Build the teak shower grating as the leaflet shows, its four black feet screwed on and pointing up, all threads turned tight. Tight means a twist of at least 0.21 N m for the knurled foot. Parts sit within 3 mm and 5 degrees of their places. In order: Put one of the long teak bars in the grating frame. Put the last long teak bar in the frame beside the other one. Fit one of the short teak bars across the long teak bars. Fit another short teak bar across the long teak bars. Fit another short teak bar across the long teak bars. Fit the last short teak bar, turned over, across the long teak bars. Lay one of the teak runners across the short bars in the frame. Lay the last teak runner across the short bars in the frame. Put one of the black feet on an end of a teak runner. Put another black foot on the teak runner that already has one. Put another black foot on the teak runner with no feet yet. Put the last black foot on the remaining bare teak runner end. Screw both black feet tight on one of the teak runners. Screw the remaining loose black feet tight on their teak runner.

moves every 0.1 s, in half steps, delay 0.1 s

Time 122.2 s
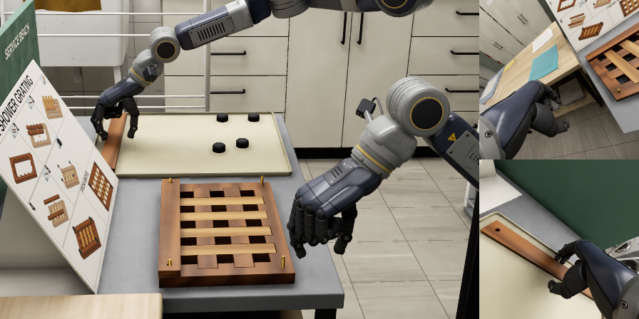C524 R429659645500600500400500492045t516517624i524577626m507577625r490540566l479538559e526580668 L532631475500600500597500524025t514481625i515425626m507456574r490460566l479461560e615631480

R500498500
hold
hold
R500498500i500499500m499499500
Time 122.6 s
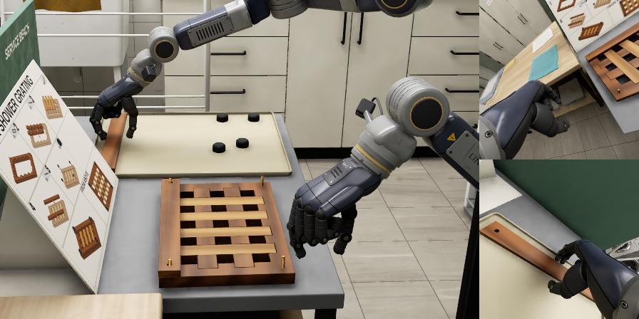C524 R429659645500600500400500492045t516517624i523577626m507577625r490540566l479538559e526581668 L532631475500600500597500524025t514481625i515425626m507456574r490460566l479461560e615631480

R496500500t499501501
R494506500m500499500
R494512500
R497512499
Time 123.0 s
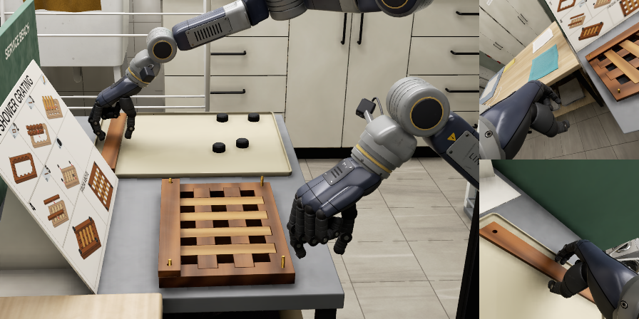C524 R427660645500600500400500492043t515518625i523576626m506576625r490540566l479538559e525583666 L532631475500600500597500524025t514481625i515425626m507456574r490460566l479461560e615631480

R502508499t500505500i500495500m500496500
R502502499t500506500i500494500m500495500
Rt500506500i500494500m500495500
R500500500t500506500i500494500m500495500
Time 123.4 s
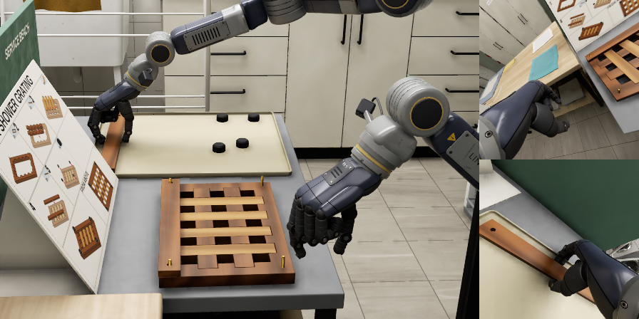C524 R427661645500600500400500492035t515522625i523571626m506572625r490540566l479538559e524583666 L532631475500600500597500524025t514481625i515425626m507456574r490460566l479461560e615631480

R500500500t500501500i500498500m500494500
R502492499t500505498i500497499m500499499
R502482499t501510498i500496499m500498499r500500498l500501499
R503462501t501511498r500500497l501500497e499472507
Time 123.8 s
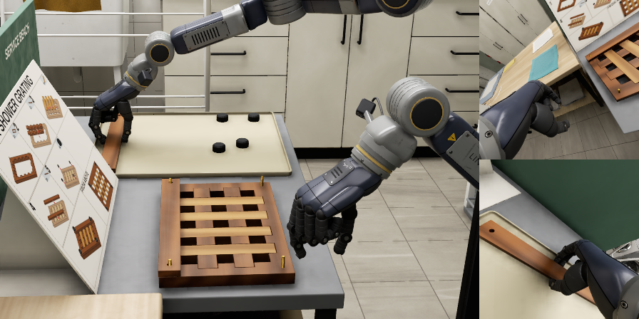C524 R427661645500600500400500492033t515522625i524569626m507570626r490540566l479539559e524583666 L532631475500600500597500524025t514481625i515425626m507456574r490460566l479461560e615631480

R504446500t501509499l501501497
R503440501r500500497
R502448499r500500497l500500498
R502468499
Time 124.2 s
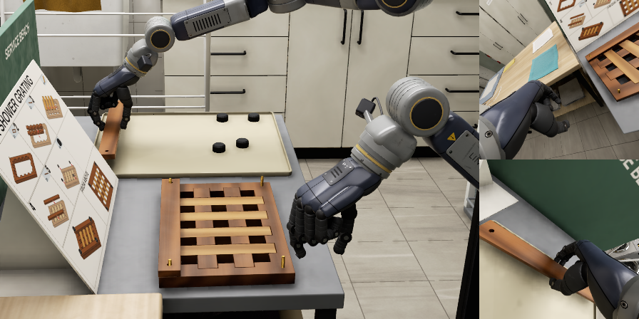C524 R427650645500600500400500492032t515523625i524570626m507571626r491540562l479540556e525575669 L532631475500600500597500524025t514481625i515425626m507456574r490460566l479461560e616631480

Rm499496498r499501498l500501498
hold
hold
Rt501508498i499495499m500497499r500501499l500501499
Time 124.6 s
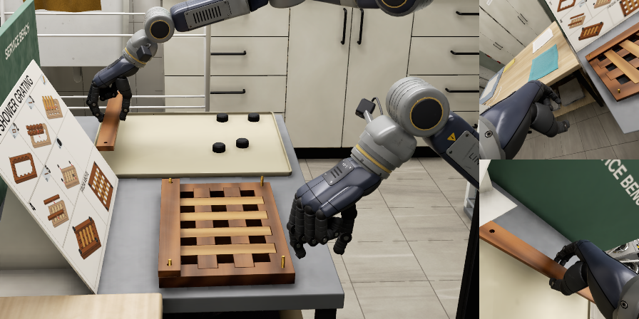C524 R427648645500600500400500492032t515523625i524570626m506570625r490541560l479540554e525575669 L532631475500600500597500524025t514481625i515425626m507456574r490460566l479461560e616631480

hold
R513498499
R531498496
R558496493e528472536
